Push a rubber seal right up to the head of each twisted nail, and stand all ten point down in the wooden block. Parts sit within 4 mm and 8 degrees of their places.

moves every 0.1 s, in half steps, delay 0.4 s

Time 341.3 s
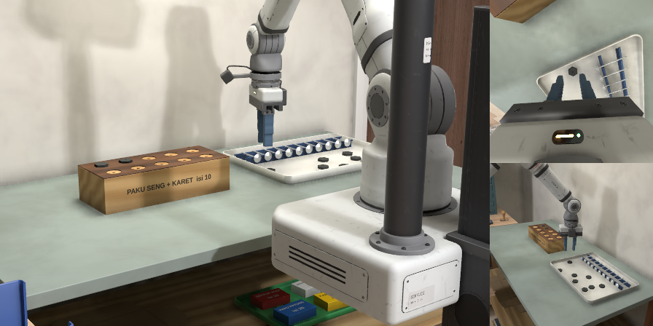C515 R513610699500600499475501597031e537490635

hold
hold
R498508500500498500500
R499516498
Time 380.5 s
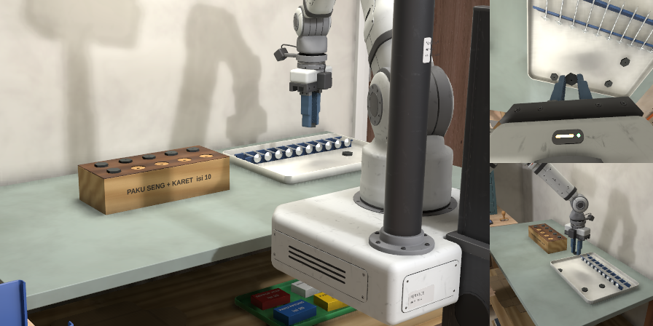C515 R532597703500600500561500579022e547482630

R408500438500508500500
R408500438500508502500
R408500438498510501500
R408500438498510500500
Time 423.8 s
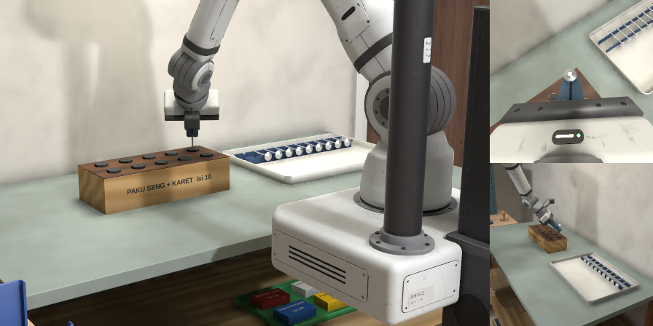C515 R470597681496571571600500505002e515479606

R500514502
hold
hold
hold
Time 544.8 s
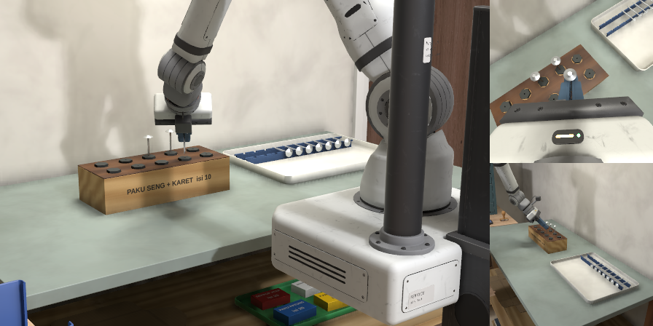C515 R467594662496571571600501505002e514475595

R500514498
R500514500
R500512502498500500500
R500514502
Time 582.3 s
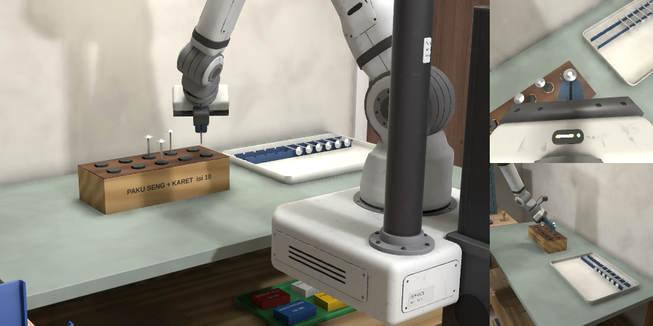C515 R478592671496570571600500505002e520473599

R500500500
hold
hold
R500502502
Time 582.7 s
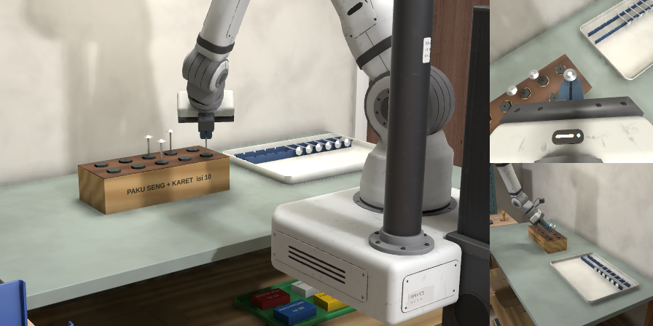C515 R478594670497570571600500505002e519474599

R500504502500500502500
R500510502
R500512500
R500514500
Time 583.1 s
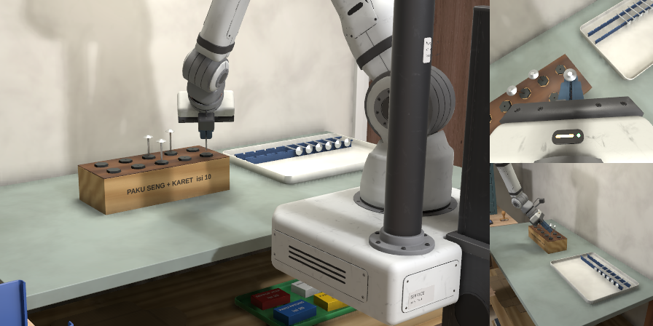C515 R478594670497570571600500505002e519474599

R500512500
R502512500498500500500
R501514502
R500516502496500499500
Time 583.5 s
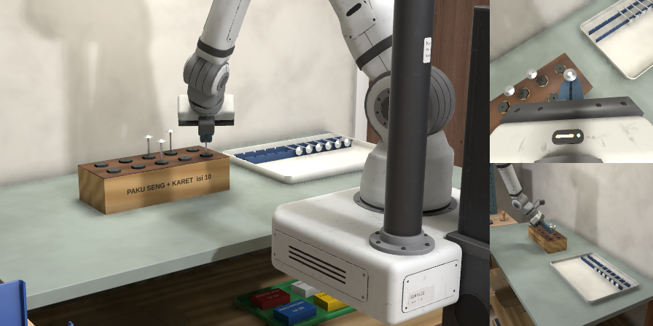C515 R478597670496570571600501505002e518475600

hold
hold
hold
hold
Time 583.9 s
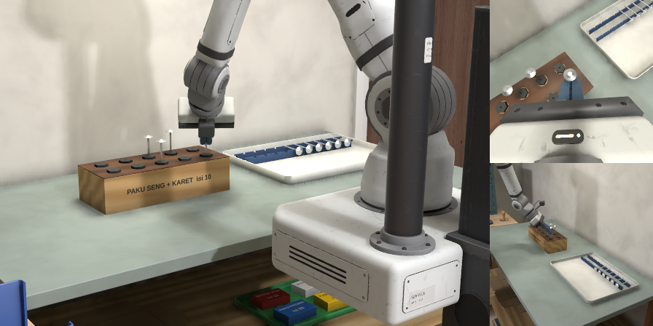C515 R478597670496570571600501505002e517475601

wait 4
R500510500498500500500
R500504498
R500502498
R500500498
R500498498500500500500
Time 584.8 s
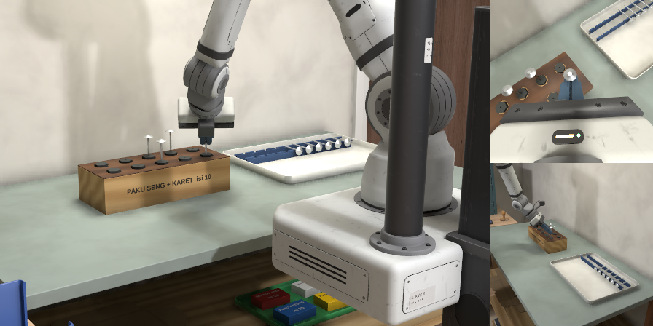C515 R478597670496570571600501505002e517475601

hold
hold
R500500500
hold
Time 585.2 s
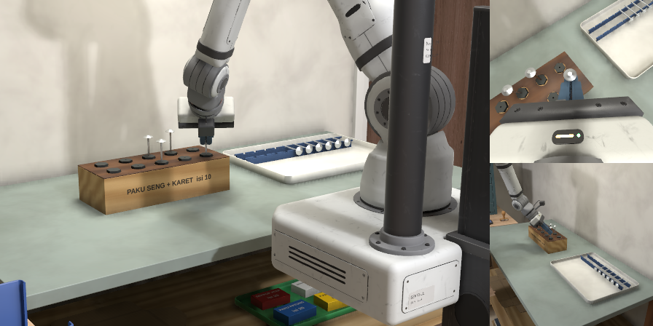C515 R478597670496570571600500505002e517475600

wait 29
R505500503
R509500506
R507500506
R505500503500500500500
R505498503
R505496503
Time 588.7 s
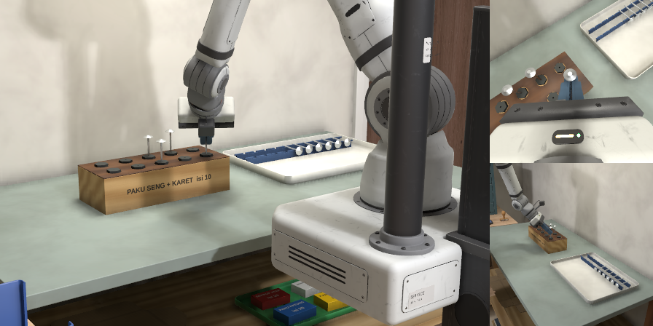C515 R479597670496570571600500505002e518475601

hold
hold
R498500500
R497500497
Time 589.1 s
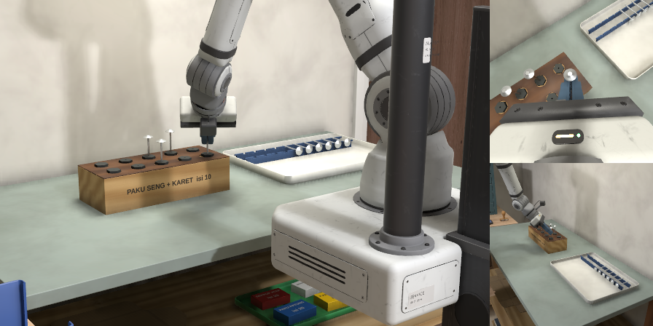C515 R479597671495571571600501505002e519475601

R495500497
R495500497
hold
hold
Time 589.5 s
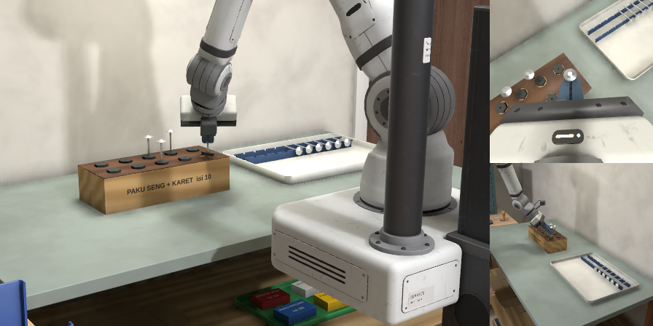C515 R479597671496570571600501505002e518475600

hold
R500488500
R499476498
R486474488
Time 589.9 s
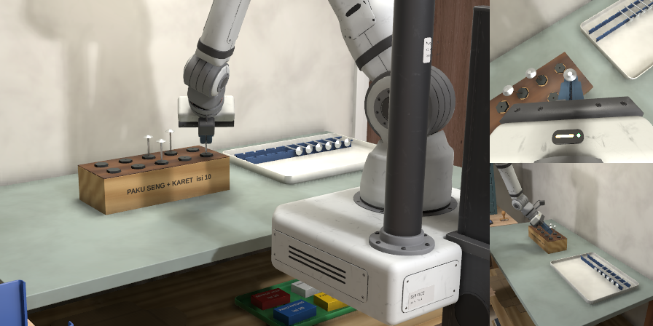C515 R478597670496570571600501505002e518475600

R472480479
R456490470
R449498465
R461510474
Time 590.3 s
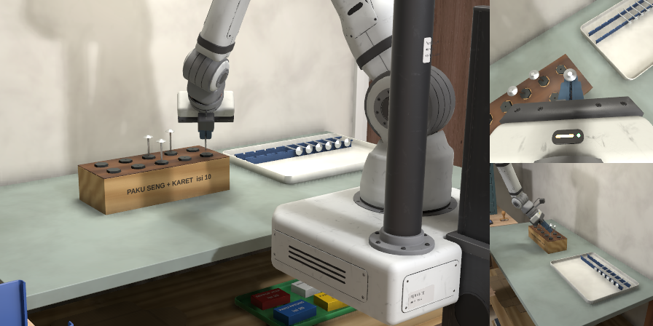C515 R477593669496570571600501505002e520473598

R481516487
R495512497
hold
hold
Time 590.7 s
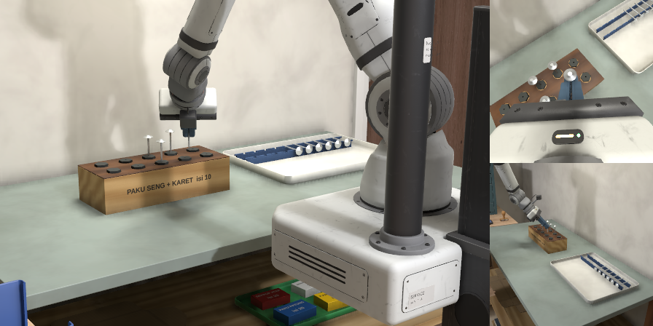C515 R468593663496570571600500505002e515474594

hold
R501502502
R503504503
R502510500
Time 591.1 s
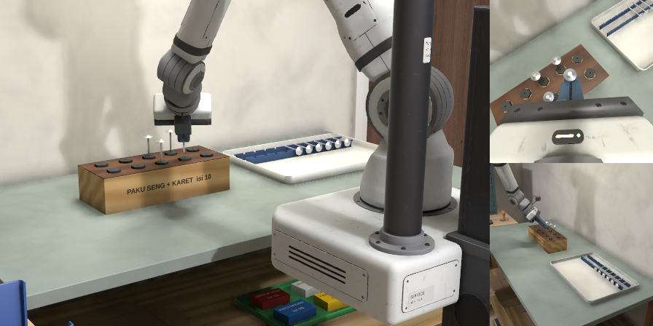C515 R467594662496570571600501505002e514475595

R500514500
R500514500
R500512500
R502512500
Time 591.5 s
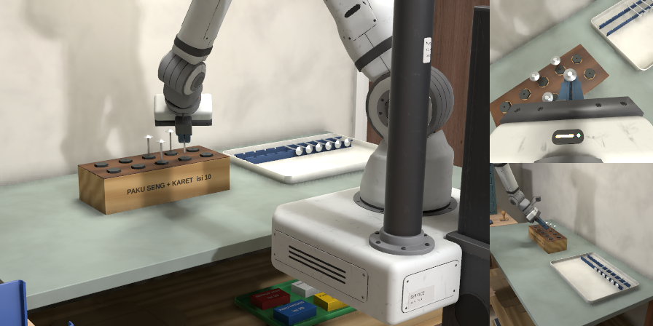C515 R467595662496570571600501505002e513476595

R500514502498500501500
hold
R500516502
hold
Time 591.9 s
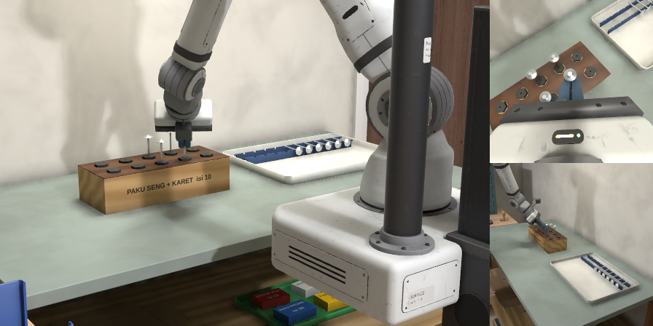C515 R467597662496570571600501505002e512477596

hold
hold
hold
hold
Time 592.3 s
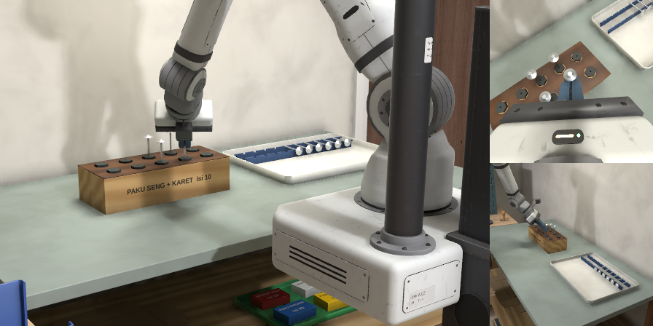C515 R467597662495570571600502505002e512477596

hold
hold
hold
R500510500498500500500
R500504500
R500502500
R500500500500500500500
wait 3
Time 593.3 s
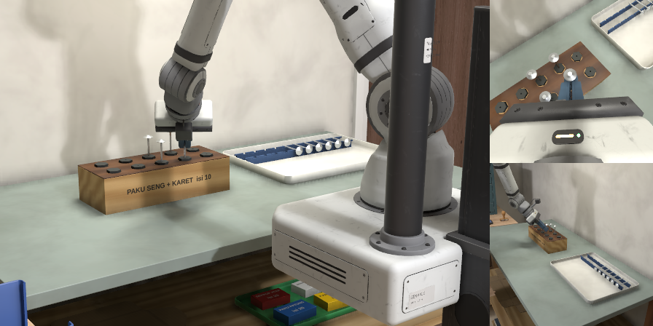C515 R467597662496570571600501505002e512477596

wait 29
R495500495
R492500492
hold
hold
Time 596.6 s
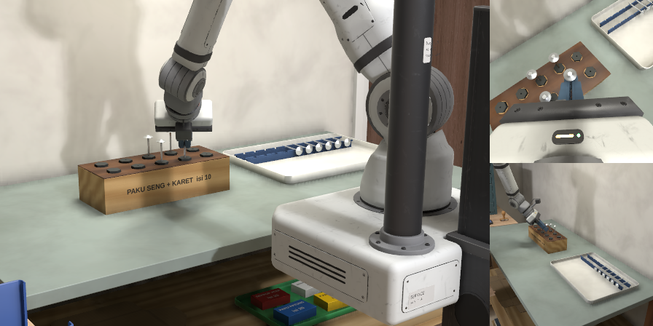C515 R467597662496570571600501505002e512477596

R497498497
R497496497
hold
R498496500
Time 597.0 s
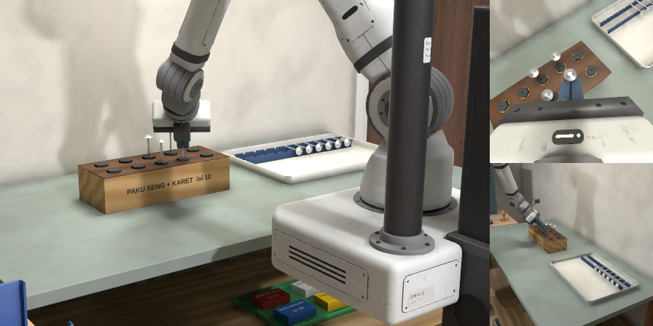C515 R467597662496570572600501505002e511477595

R501498502
R505500503
R507500504
hold
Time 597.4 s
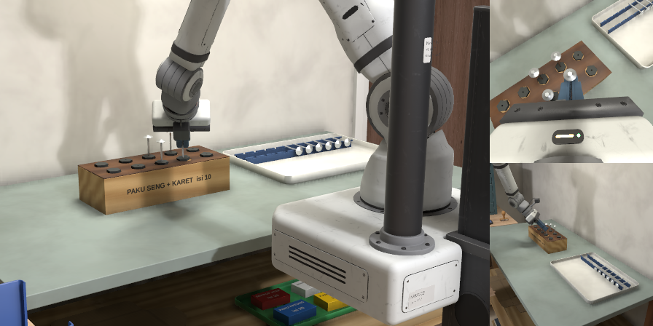C515 R466597661496570572600501505002e511477595

hold
R502500500
hold
hold
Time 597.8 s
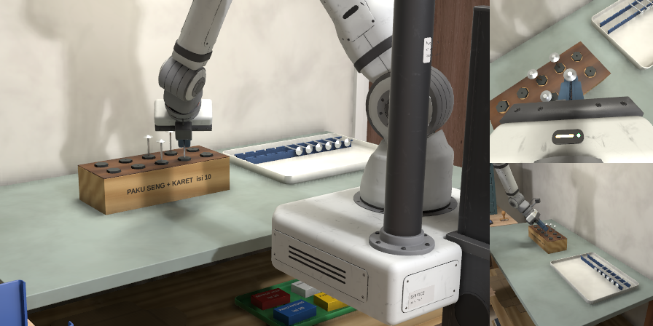C515 R467597662496570571600501505002e512476596

R500488500
R500474500
R500454500
R499440498
R484434490
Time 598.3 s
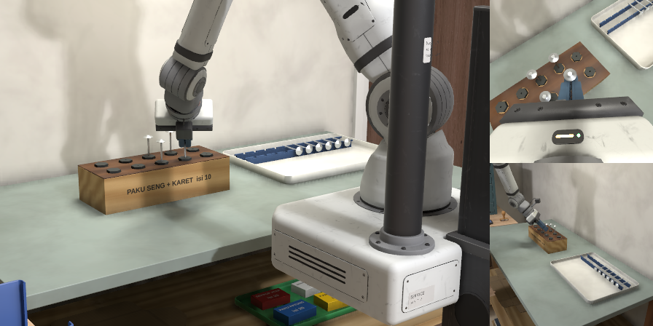C515 R468597662496570571600501505002e513476595

R467436477
R444460461
R426486450
R419506447
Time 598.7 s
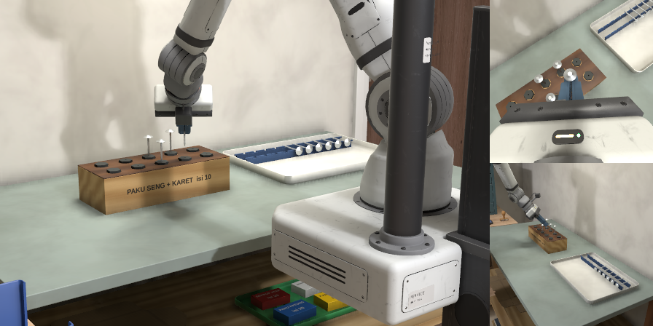C515 R467586662496570571600501505002e520471591

R424518448
R451544465
R481570487
R496566499
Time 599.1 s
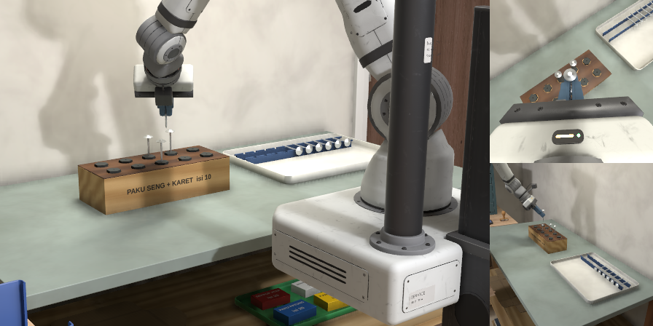C515 R454579653496570571600501505002e515472585

R500544500
R502518499
hold
hold
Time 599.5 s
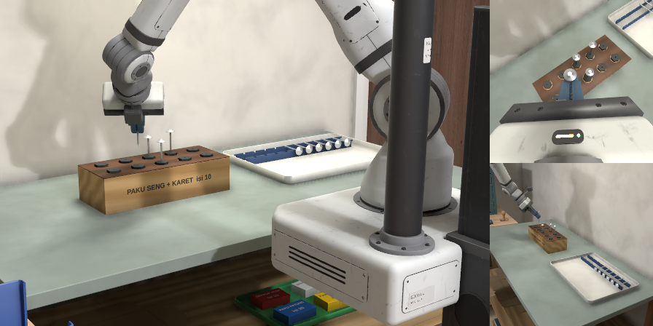C515 R445590647496570571600501505002e504479586

R500500500
hold
R498502500499500498500
R499504498
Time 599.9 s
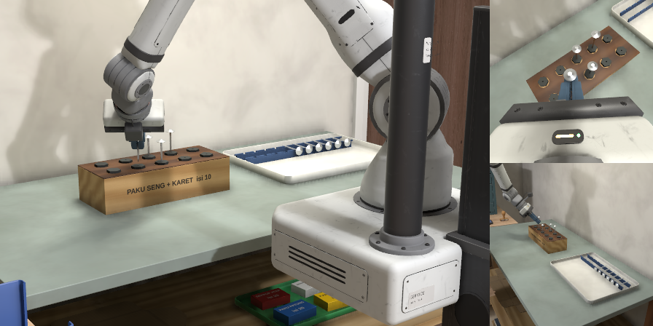C515 R445594647496570571600501505002e503480586

R499510498
R500512498
R500514500
R500514500
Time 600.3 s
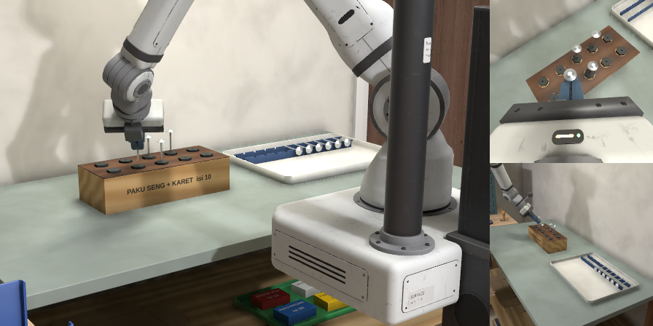C515 R445595647496571571600500505002e502480586

R500514500498500500500
R500514502
hold
hold
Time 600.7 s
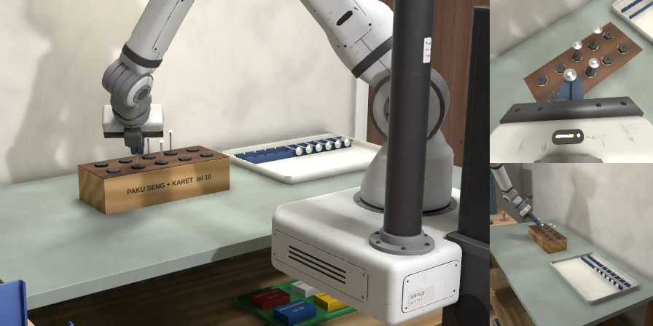C515 R445597646496570571600500505002e501482587

hold
hold
hold
hold
hold
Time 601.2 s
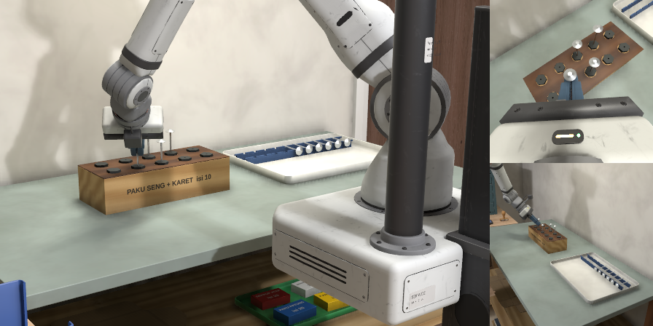C515 R445598646496570571600500505002e500482587

hold
R500508500
R500504500498500500500
R500500498
hold
R500498500
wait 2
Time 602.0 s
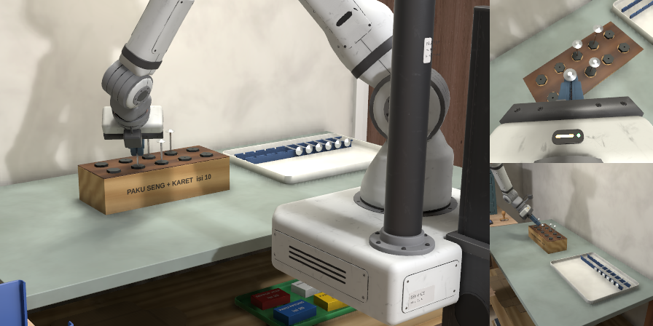C515 R445597646497570571600500505002e501482587

hold
hold
hold
hold
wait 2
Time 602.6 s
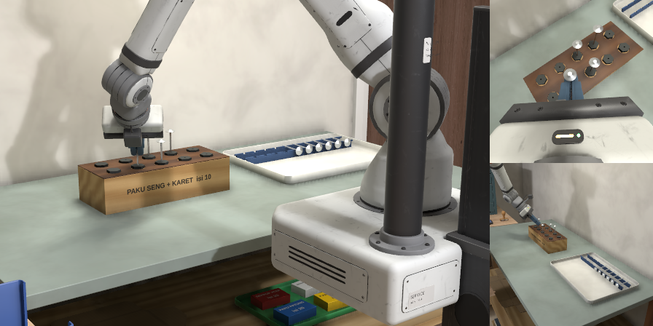C515 R445597646497571571600500505002e501482587

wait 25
R506500501
R509500504
R507500504
hold
R503498503
R503496503
hold
hold
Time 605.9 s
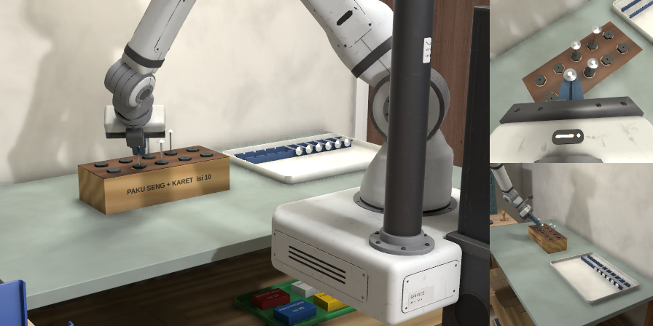C515 R446597647496571570600501505002e502481587

R499500498
R495502497
R495502497
R495500497
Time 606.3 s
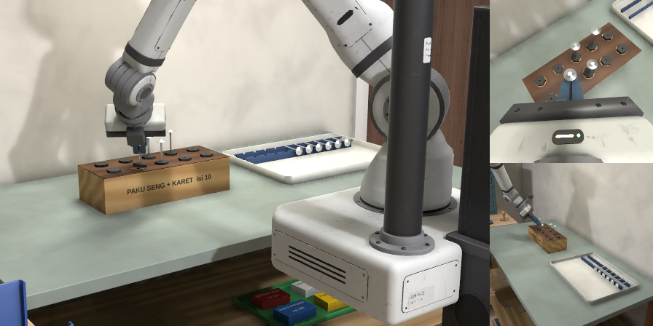C515 R446597647496571570600500505002e502481587

hold
hold
hold
R500488500
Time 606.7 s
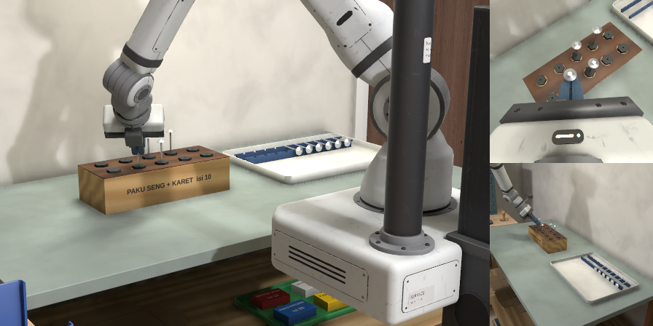C515 R445597646497571571600500505002e501482587

R500476502
R491472512
R481478528502500500500
R468490546
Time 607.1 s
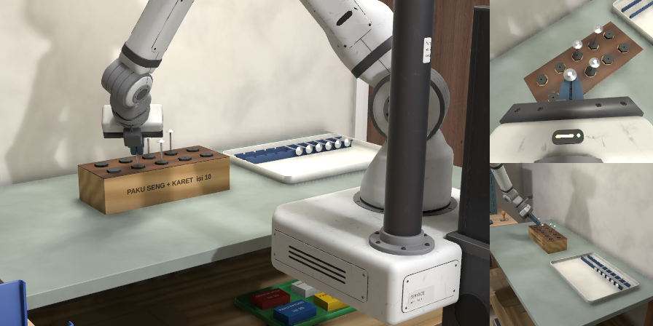C515 R445596646497571571600500505002e501481587

R464500553
R474510539
R487514517
R497510505
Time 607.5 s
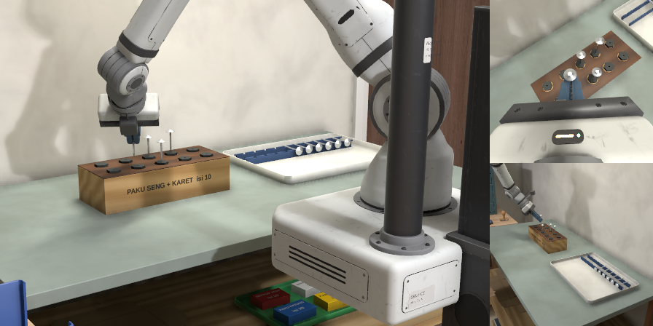C515 R441592652496570571600500505002e502482589

hold
hold
hold
R500502498500500502500
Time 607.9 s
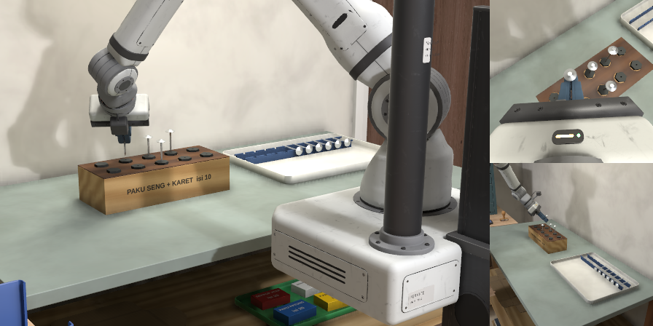C515 R437594657496570571600500505002e499485592

R502504499
R502508499
R500512498
R498514500
R500514500
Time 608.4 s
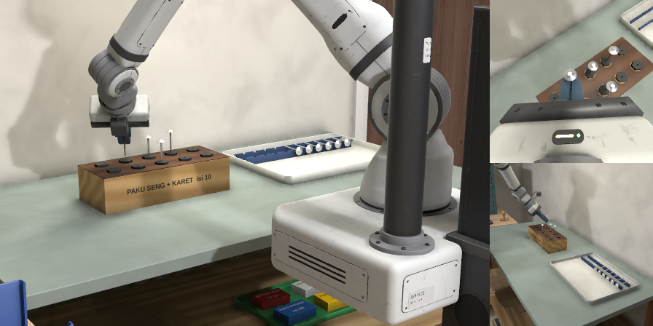C515 R437594657496570571600501505002e499485592

R500514500498500501500
R500514500496500501500
R500516502
hold
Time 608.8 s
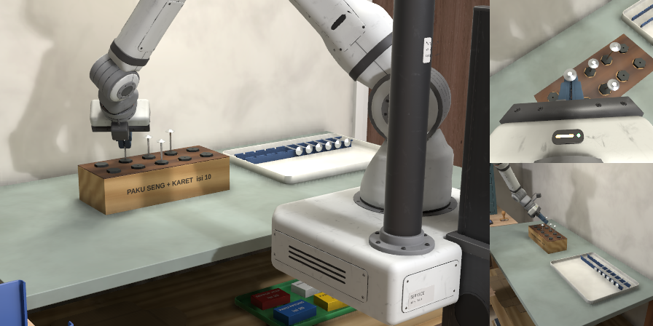C515 R437597657496570571600501505002e497487592

hold
hold
hold
hold
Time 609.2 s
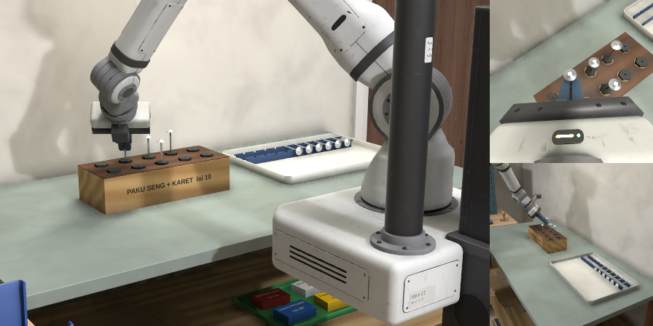C515 R437597657495571571600502505002e497487593

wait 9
R500508500498500500500
R500504498500500498500
R500500498
R500498498
hold
hold
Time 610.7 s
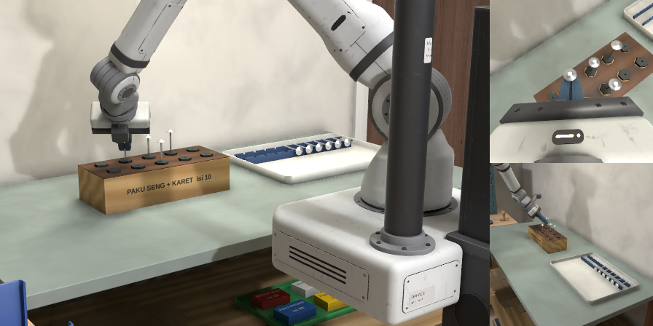C515 R437597657496570571600501505002e497487592

hold
hold
hold
hold
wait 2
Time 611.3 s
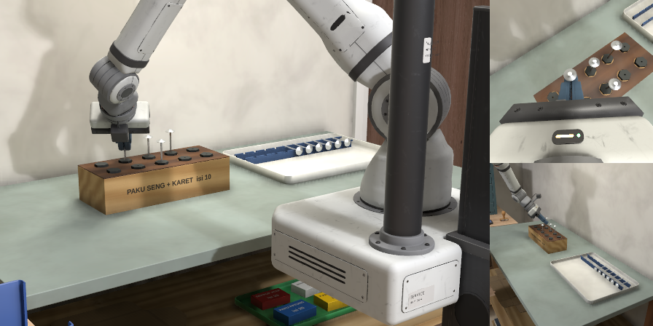C515 R437597657496570571600501505002e497487592

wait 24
R497500497
R491500494
hold
hold
R495498497
R495496497
R495494497
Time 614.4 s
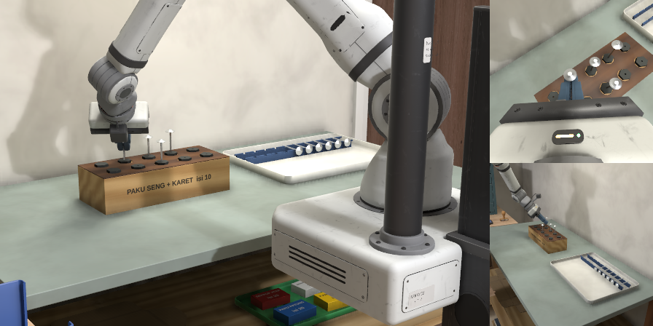C515 R437597657497570571600500504002e497487592

hold
R500500500
R504500501
R503500503
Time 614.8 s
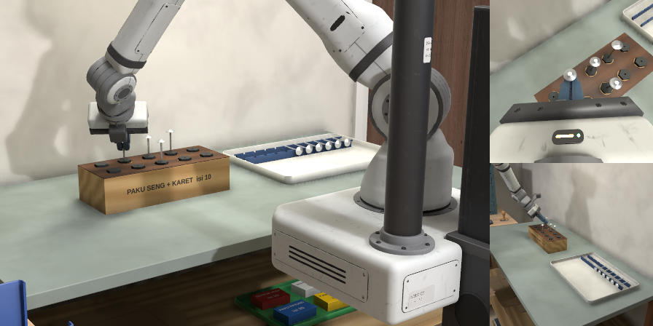C515 R437597657497570571600500504002e497487592

R505498503
hold
hold
R500500500
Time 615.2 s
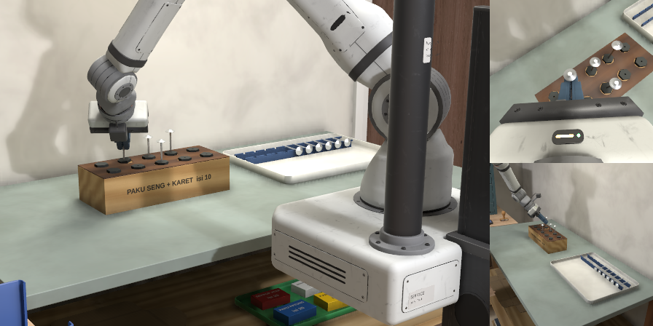C515 R437597657496570571600501505002e498486592

hold
R500498500
R500488500
R499478498
